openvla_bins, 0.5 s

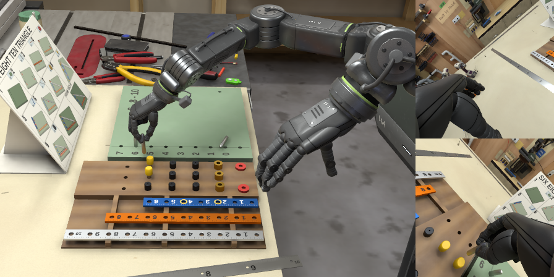R -157 -3 1324, -5 84 54, -98 6 -19, 1, tips 13 34 104, 20 48 105, 5 46 105, -8 33 49, -18 33 44. L 123 47 737, -3 84 54, 98 -7 16, 81, tips 13 10 103, 18 -89 104, 3 -90 105, -11 -90 102, -24 -88 86. Base. Camera 829, 3 -84 -54

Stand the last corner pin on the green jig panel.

169 82 201 126 129 132 0 128 128 128 128 128 128 128 128 128 127 129 127 128 128 128 128 128 128 128 128 128 255 128 128 128 128 128 128 128 128 128 128 128 128 128 128 128 128 128 128
